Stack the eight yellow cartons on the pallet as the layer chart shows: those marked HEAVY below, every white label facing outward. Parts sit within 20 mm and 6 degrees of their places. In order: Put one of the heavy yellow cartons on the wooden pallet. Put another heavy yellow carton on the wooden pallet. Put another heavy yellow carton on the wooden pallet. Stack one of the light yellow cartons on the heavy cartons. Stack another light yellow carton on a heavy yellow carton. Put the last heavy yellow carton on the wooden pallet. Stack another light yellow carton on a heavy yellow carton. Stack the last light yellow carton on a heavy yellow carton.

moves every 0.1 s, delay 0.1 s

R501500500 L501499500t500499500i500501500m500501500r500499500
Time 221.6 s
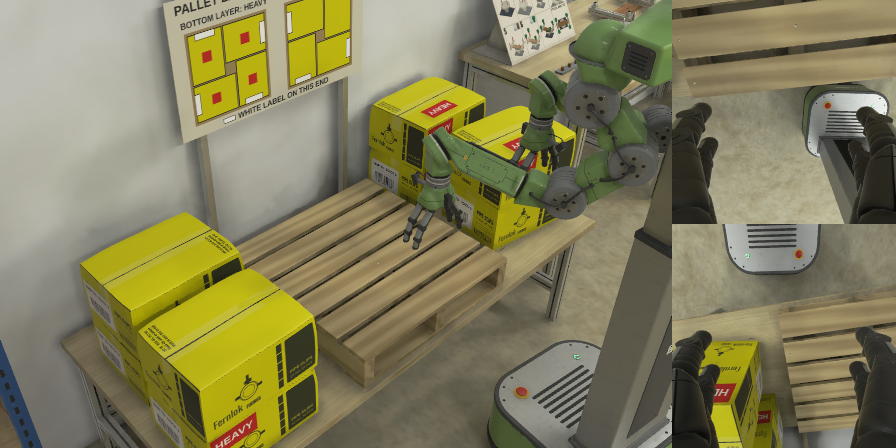C537 R629772669500600500419500442126t518426647i518574647m482574647r482426647e702731659 L560788627500600500581500559126t518574647i518426647m482426647r482574647e631741601

R499504517504498500500t500506500i500494500m500494500r500506500 L500501504500503500500t500494500i500506500m500506500r500494500
R496511543511495499500t500512500i500489500m500489500r500511500 L499503511501507500500t500488500i500512500m500512500r500488500
R494515576520490498500t500511500i500489500m500489500r500511500 L498505520501513500500t500489500i500511500m500511500r500489500
R494513603527483496500t500509499i500490499m500490499r500510499 L498505529502518500500t500491500i500511500m500511500r500489500
R497505618532479493500t500506500i500489500m500489500r500511500 L499505534503521500500t500494500i500511500m500511500r500489500
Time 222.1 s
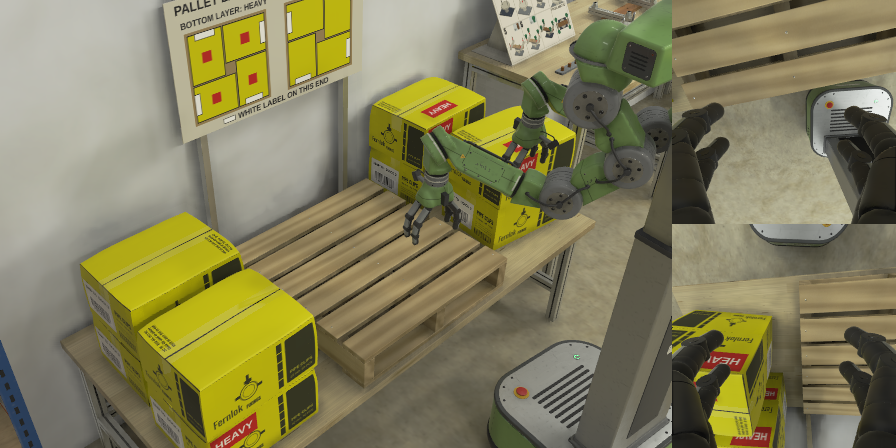C537 R627777698502597524428517433105t518439647i518561647m482560647r482440647e698734662 L559790634500600501590499544105t518560647i518440647m482440647r482560647e628742603

R501496618534477490500t500505500i500489500m500489500r500511500e488506515 L501504536503522500500t500495500i500511500m500511500r500489500
R505486613534476486500t500505500i500495500m500495500r500505500 L503502536503522500500t500495500i500504500m500504500r500496500
R507479607533476483500t500507500i500496500m500496500r500504500 L505501535503521501500t500493500i500504500m500504500r500496500
R508472599532476480500t500499500 L507501534504521501500t500500501i500506500m500506500r500494500
R509468592531476478500t500507501i500481499m500481499r500519499 L508501535504522501500t500487500i500527497m500527497r500473497
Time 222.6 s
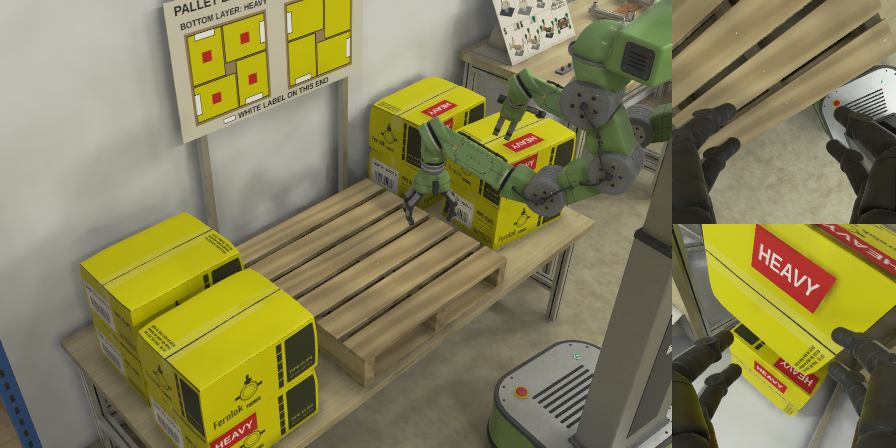C537 R628770756503570572469569434087t518447647i518550647m482550647r482450647e691736672 L560792653501600506600498506085t518552647i518451647m482451647r482549647e623743607

R509464585530476475500t500500499i500499500m500499500r500501500 L509500535504522501500t500499500i500501500m500501500r500499500
R508462579530476472500t500505500i500496500m500496500r500504500 L511499535504522501500t500493499i500503500m500503500r500497500
R506461570529477470500t500501500i500508500m500508500r500492500 L513499535504521500500t500503499i500487500m500487500r500513500
R505461562528478469500 L515498535504521501500i500492500m500492500r500508500
R503461554527478467500 L516498534504522501500
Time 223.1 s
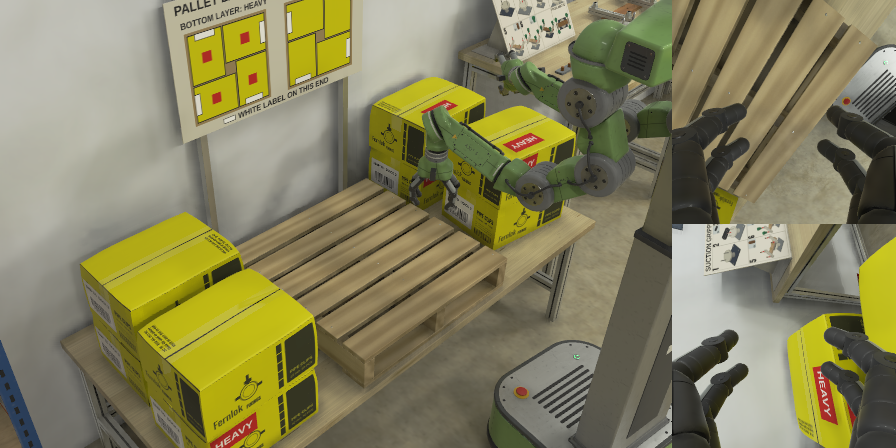C537 R630750796492528596532592476080t518451647i518547647m482547647r482453647e690737682 L565792672503599511595501468078t518548647i518454647m482454647r482546647e619744613

R501463547527479466500 L518497533504522501500
R499468539527479465500 L520497533504521501500
R498472532526480464500 L521497532504521501500e498503514
R497476525526480463500 L522496532504522501500e498503514
R496480519526480463500 L524496531504522501500e499501514
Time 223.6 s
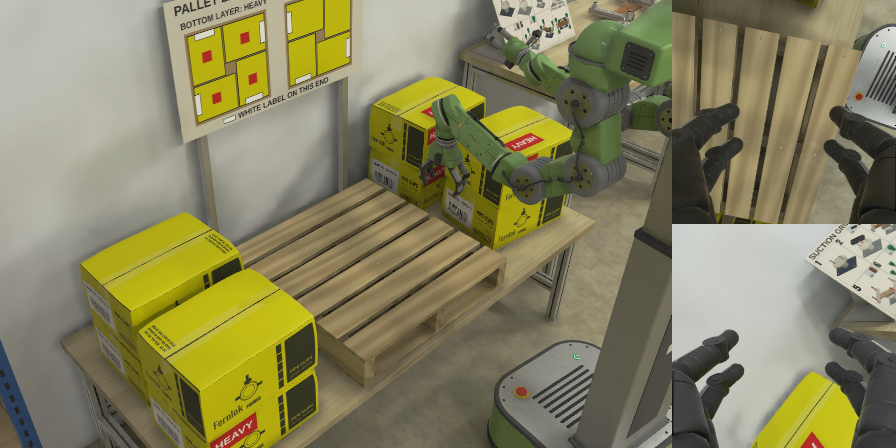C537 R628734816465497593579553532082t518451647i518549647m482549647r482451647e692735692 L575791689506599515575506434081t518549646i518451647m482451647r482549647e618745620

R496487512525480463500 L526495530505521501500e501500513
R497493506525480463500 L528495528505521501500
R498499500526479463500 L529494528505521502500
R500505495525478464500 L530494527505522502500
R504511491525478465500 L531494526505522501500
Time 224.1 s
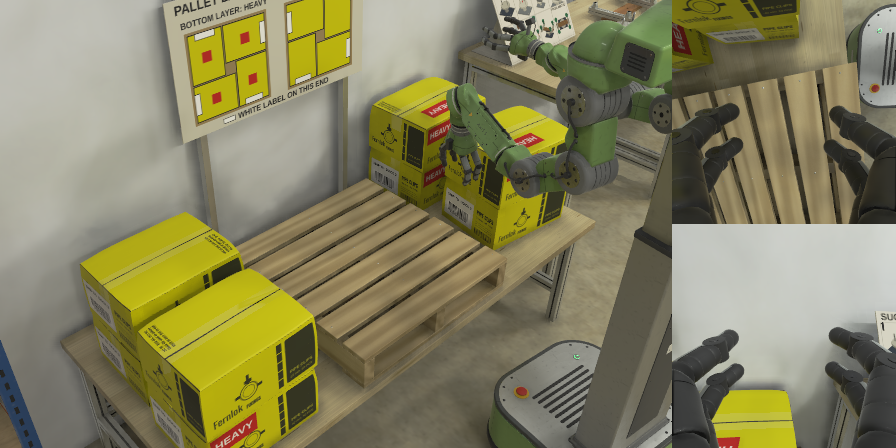C537 R625731819430493571571477567082t518451647i518549647m482549647r482451647e697732702 L590788705509598520544514411081t518549646i518451647m482451647r482549647e620744626

R507516487525477465500 L533494524505521501500
R512522482525476466500 L534493523505521501500
R517525478525474466500 L535492522506521501500
R523530474524473467500 L536493520506521501500
R529532472524471468500 L537493518506521502500
